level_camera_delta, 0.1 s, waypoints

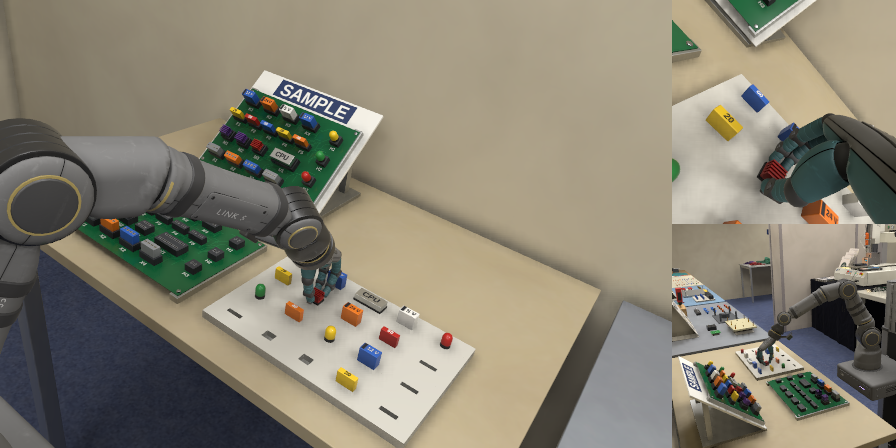R 51 565 709, 0 100 0, 58 0 81, 15, tips 13 25 105, 20 52 106, 5 53 105. Base. Camera 581, 7 52 85, 99 -14 0

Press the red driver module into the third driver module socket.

R500500500501500500485t500506500i500494500m500495500 B500500500
